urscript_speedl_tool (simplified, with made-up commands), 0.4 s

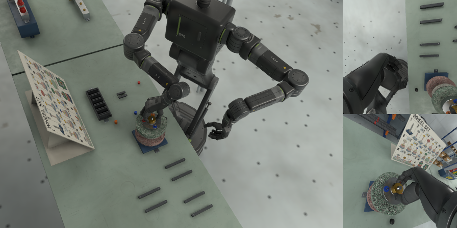R 52 1257 824, -1 100 -1, -100 -1 -6, 29, tips 14 25 124, 24 69 125, 6 69 125, -10 43 57, -22 41 52. L 316 1246 769, -68 65 32, -56 -75 34, 40, tips 15 -19 124, 21 -74 125, 4 -75 125, -12 -75 122, -28 -77 109. Base. Camera 2294, 9 82 56, 99 -11 0

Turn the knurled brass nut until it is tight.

right: speedl(in_tool([0.000, 0.000, 0.000, 0.01, 0.00, 0.08]), a=5)
right: rq_move(216)
right: set_thumb([-0.001, -0.020, 0.005])
right: set_index([0.002, 0.007, 0.001])
right: set_middle([0.000, 0.010, 0.004])
right: set_ring([0.000, -0.003, 0.005])
right: set_little([0.002, -0.003, 0.004])
left: speedl(in_tool([0.000, 0.001, 0.001, 0.00, 0.00, 0.00]), a=5)
left: rq_move(149)
left: set_thumb([0.000, 0.000, 0.000])
left: set_index([0.000, 0.000, 0.000])
left: set_middle([0.000, 0.000, 0.000])
left: set_ring([0.000, 0.000, 0.000])
left: set_little([0.000, 0.000, 0.000])
set_base([0.000, 0.000, 0.000])
